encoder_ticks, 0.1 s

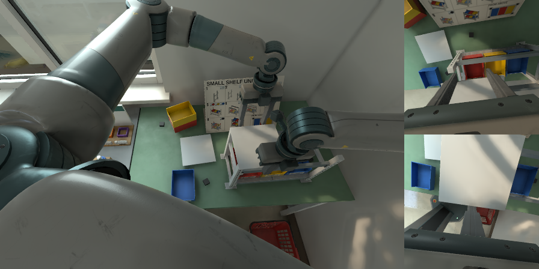R joints 83 26 -101 134 -106 84 -103, 393 -69 316, 2 1 -100, 54 -84 0, 0. L joints 87 22 -101 99 -87 76 -71, 559 36 315, -11 -7 -99, 54 -84 -1, 80. Torso joints 935. Base. Head 27 58. Camera 119 31 865, 47 24 -85, 45 -89 0
2994,2341,901,3578,846,3007,879,0,3040,2295,898,3169,1054,2915,1235,80,935,0,0,2048,2353,2708

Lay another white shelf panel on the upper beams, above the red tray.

2999,2412,898,3531,836,2977,772,0,3022,2224,912,3040,1081,2920,1169,80,935,0,0,2048,2352,2708
